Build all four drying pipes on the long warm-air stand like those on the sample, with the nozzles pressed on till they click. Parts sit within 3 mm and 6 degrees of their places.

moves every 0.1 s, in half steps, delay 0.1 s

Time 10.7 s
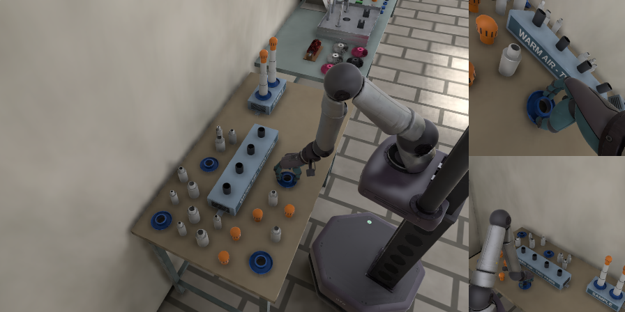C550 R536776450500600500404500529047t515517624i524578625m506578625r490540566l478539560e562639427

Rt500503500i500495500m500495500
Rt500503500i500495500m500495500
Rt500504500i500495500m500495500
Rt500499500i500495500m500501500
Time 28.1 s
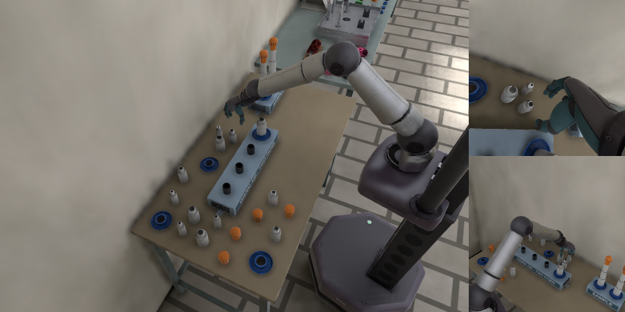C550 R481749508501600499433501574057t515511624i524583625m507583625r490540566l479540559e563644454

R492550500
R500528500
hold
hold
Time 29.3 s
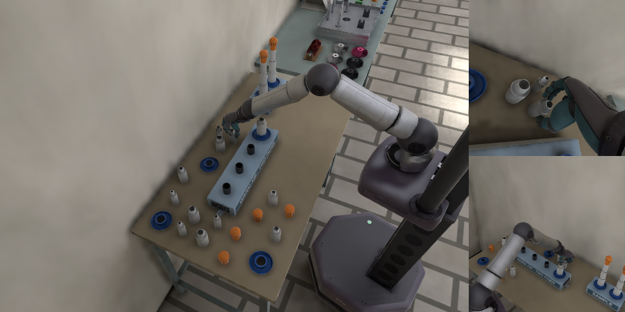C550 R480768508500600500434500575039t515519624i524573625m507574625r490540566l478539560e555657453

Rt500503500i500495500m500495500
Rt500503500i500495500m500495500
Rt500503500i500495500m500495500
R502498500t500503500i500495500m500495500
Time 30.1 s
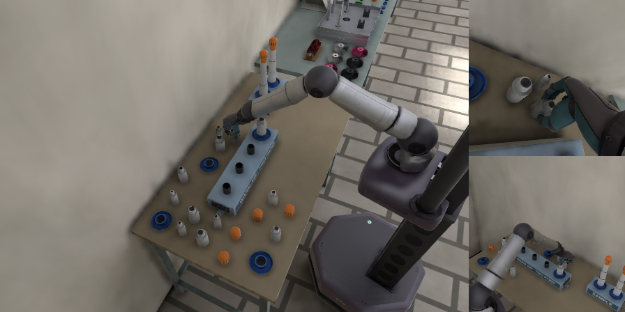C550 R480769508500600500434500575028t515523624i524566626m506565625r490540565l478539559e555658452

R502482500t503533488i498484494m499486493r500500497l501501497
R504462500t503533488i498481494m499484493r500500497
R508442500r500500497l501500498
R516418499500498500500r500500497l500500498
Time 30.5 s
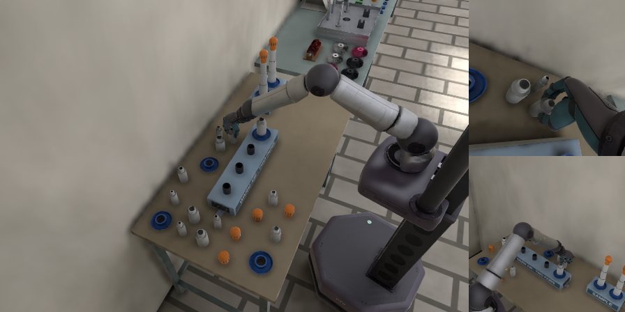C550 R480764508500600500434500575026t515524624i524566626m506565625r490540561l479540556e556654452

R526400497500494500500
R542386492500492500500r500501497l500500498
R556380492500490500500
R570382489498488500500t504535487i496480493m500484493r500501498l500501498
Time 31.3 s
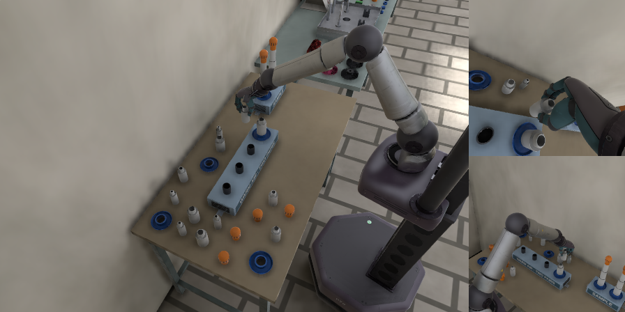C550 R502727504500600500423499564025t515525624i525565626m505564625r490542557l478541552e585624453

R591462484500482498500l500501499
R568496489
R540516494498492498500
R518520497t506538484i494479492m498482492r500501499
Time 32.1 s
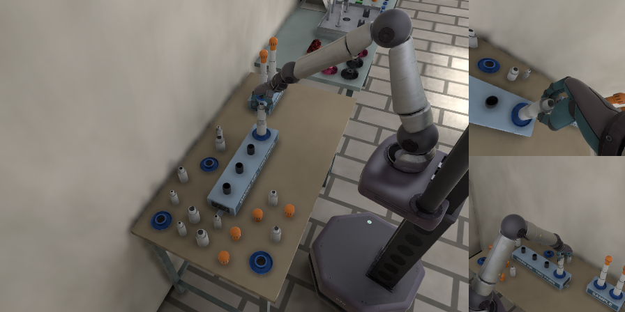C550 R513727502500600500419501558026t516524624i525566626m507564625r490543555l478542551e596619455

hold
R502502502500500502500
R502508504
R502512504498500504500
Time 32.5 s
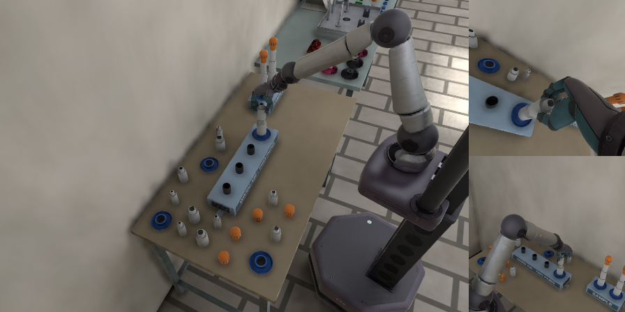C550 R512728503500600500419500558026t516524624i525566626m507564625r490543555l478542551e596619456

R502512504
R502512502
R504512502
R504512500
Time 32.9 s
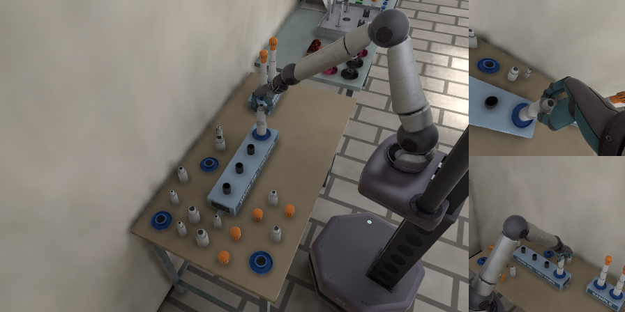C550 R512730503499600499419500558026t516524624i525566626m507564625r490543555l478542551e595620457

R502512500
R502512500
R502512500
R502512500
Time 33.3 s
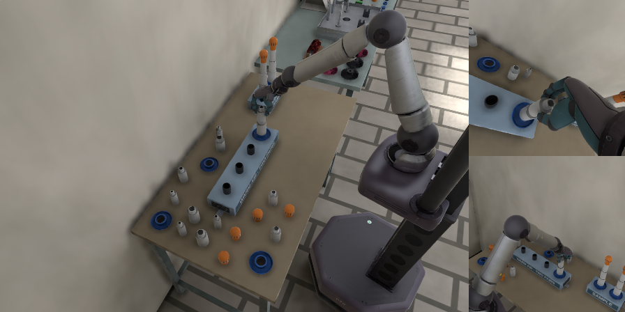C550 R512732503499600499419500558026t516524624i525566626m507564625r490543555l478542551e594621458

R502512500
R502512500
hold
hold
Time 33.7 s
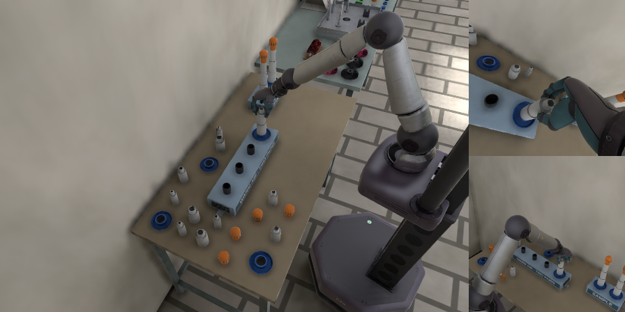C550 R512734503499600499419499558026t516524624i525566626m507564625r490543555l478542551e593621458

Rt503535486i496479492
Rt503539483i496477491m499483492
Rt504543480i495475490m499481491
Rt503535486i496480492m499485493
Rt501513497i498493498m499494498
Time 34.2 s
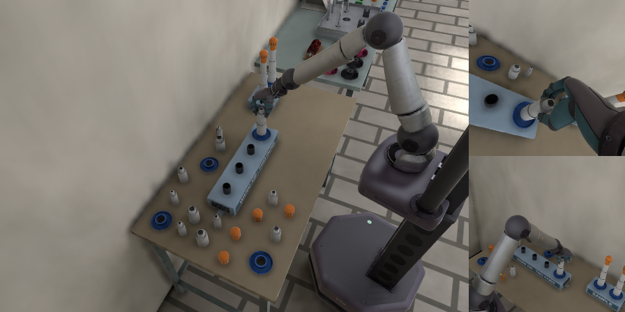C550 R512734503499600499419499558026t515524624i524566626m507564625r490543555l478542551e593621458

R504498500t501499500i501501500m499501500
R504494500t501497500i500503500m500503500
R504486500t501495500i500505500m501505500
R502472500t500488500i500514500m500515500r500498504l501498504
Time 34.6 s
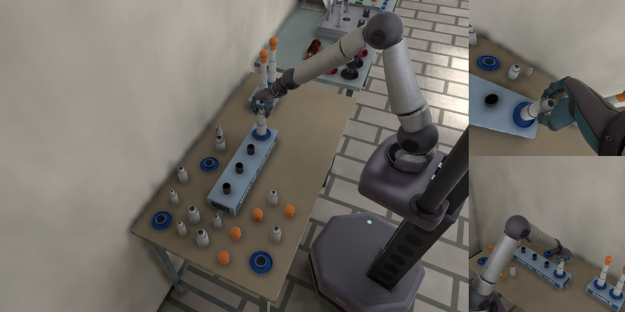C550 R513734503499600499419500558032t516521624i525569626m507567625r490543555l478542551e593621458

R500454500t499491500i499512500m500513500r500499504l500499503
R494434502t499495500i499507500m499508500r500498507l501498506
R482422505t499501500r500499504l500499503
R452434512500498500500i500499500r500500502l500500503
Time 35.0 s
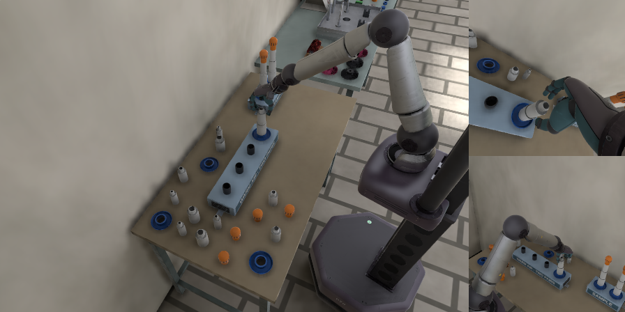C550 R512726503499600499419499559053t516512624i524580626m506580625r490541561l478540556e598618456

R423462517500496500500r500500502l500500502e471526527
R403506522500494498500r500499503
R397540524500494498500
R401564522502494500500r500500502l501500501
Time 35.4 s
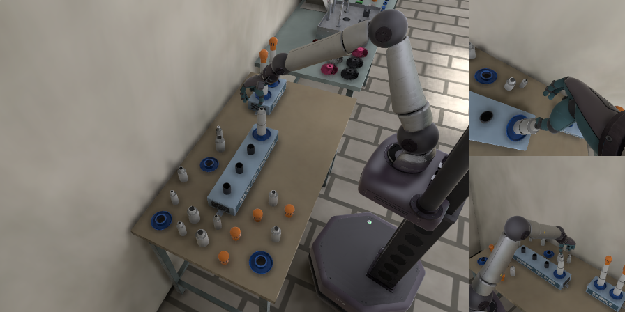C550 R497722507500600499417501556050t515514624i524580626m506579625r490540565l478540558e590625462

R407574520502494502500
R413582519
R417586521502496500500
R419590519502496500500l500499501
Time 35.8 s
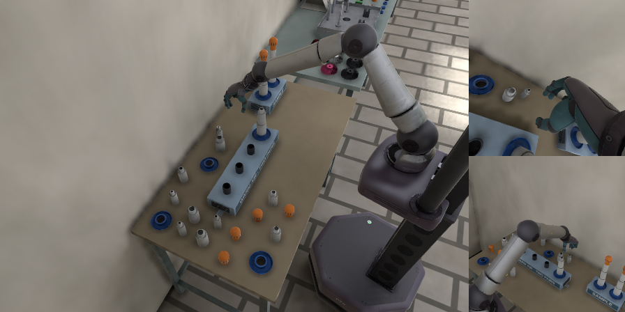C550 R482734510500600499416500554050t515514624i524580626m506579625r490540566l479540559e576639468

R421592517502496500500
R431586515500496502500
R443576514500496502500
R460560512
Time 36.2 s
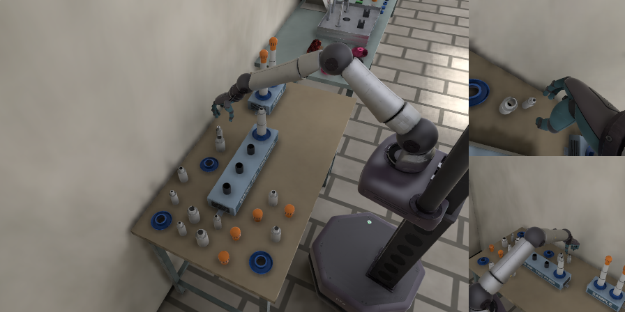C550 R469749513501600499414501552050t515514624i524580626m506579625r490540566l479539560e565657471

R474544507
R488524502
hold
hold
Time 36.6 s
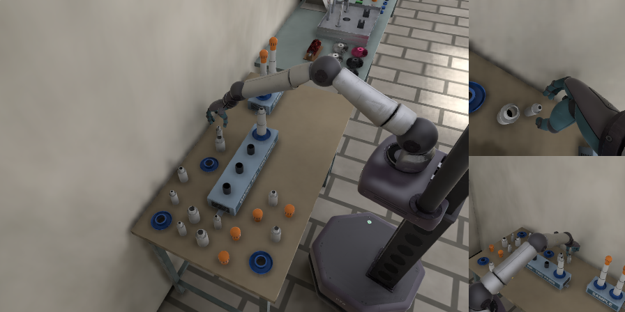C550 R464756514500600499414501551050t515514624i524580626m506579625r490540566l479539560e562663472

hold
R502520500t500505500i500494500m500495500
R504540500
R504560500t500505500i500494500m500495500
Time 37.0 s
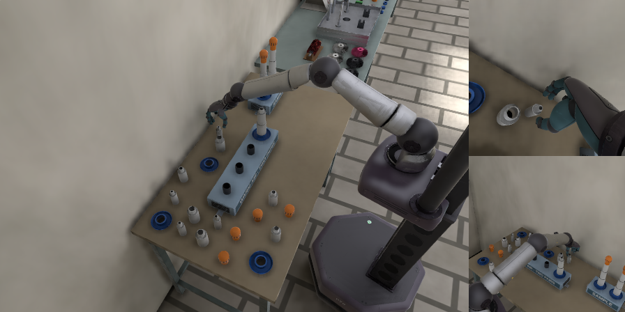C550 R464761514500600500414500551042t515518624i524574626m506575625r490540566l479539560e561665472

R504562500t500504500i500493500m500495500
R502550500t500504500i500493500m500495500
R502536500t500504500i500493500m500495500
Rt500504500i500493499m500495500
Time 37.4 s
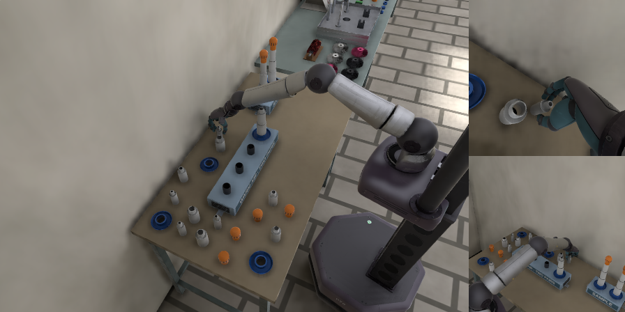C550 R464768514500600500414500551032t515522624i524567626m506570625r490540566l479539560e560671473

R504508500t500504500i500493499m500495500
Rt500504500i500494500m500495500
Rt499500500i499500500m500495500
Ri499501500m500495500
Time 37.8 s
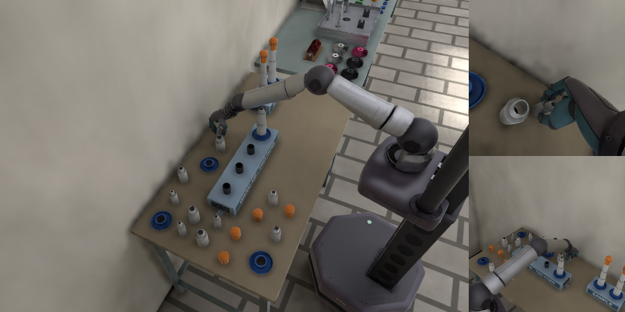C550 R464770514500600500414500551024t515524625i524563626m506563625r490540566l479539560e559672473

Rm500495500
Rt501511498i500495499m500497499l500500499
R502496500t503527492i499487496m500491495r500500497l501501498
R502490500t504537486i498482493m499486492l501500497
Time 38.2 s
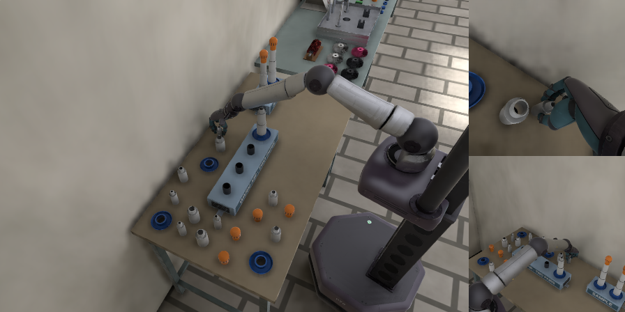C550 R464770514500600500414500551021t515526624i524561625m506562625r490540565l479539559e559672473

R502482500t504533487r500500497l501501497
R504464500t504532487i496482493m499484492r500500497
R508446500r500500497l501500498
R518422497r500500497l500500498
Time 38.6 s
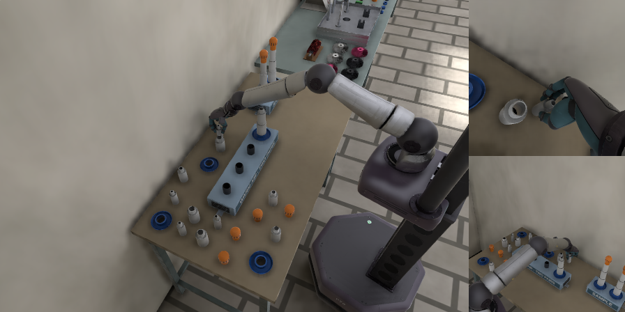C550 R465764514500600500414500551018t514528624i524562625m504561625r490540561l479540555e560668472

R530404493
R544392488500502500500r500501497l500500498
R555386486i497481493l500501498
R567386485500504500500t505533486i496480492m501484492r500501498l500501498
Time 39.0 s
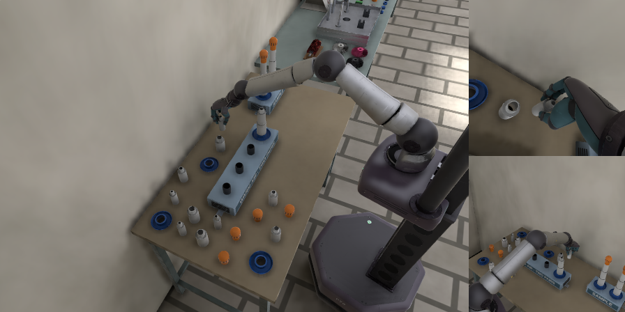C550 R470748513500600500414500552018t514528624i524562625m504561625r490541558l479540553e567653470

R575390483500504498500t506537484i496478491m501481491r500501498l500501498
R581394481500504498500t506541480i495476489m500479489e575402475
R585398479500504498500t507543478i495475488m498478488r499501499l500501499e579408473
R591402478500504500500i493477489r499502499
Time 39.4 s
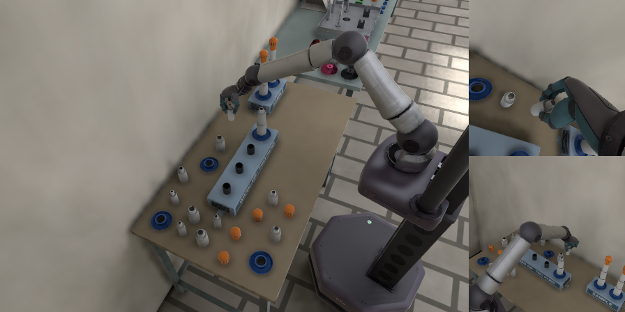C550 R485728509500600500416500554017t511528624i527558625m510562625r490542556l478541551e579635465

R595406478500506500500t511543478
R599412476
R601420474498504498500t513546477
R599438476498504498500
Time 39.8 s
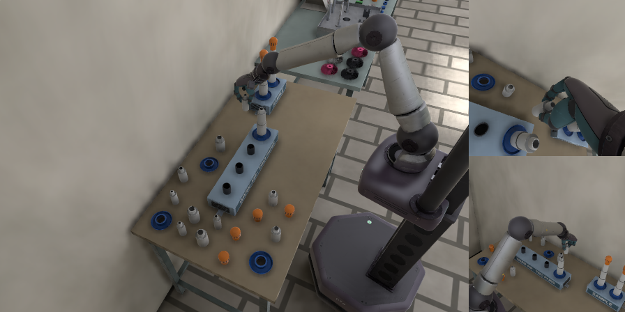C550 R502714505500600500418499557020t516525625i520560625m509560624r490543556l478542551e594621458

R589460479498506498500i500478490m496480490
R565490485
R542510490
R520516497t503541481i501481492m497484492
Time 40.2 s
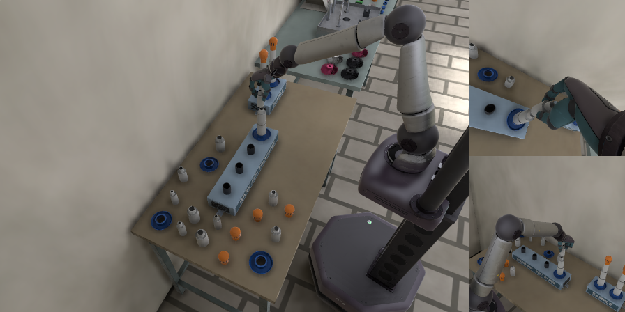C550 R512712502500600500419500558020t519525625i520560625m508560624r490543556l478542551e603615453

Rt501536486i501484494m497487494
Rt501535486
hold
hold
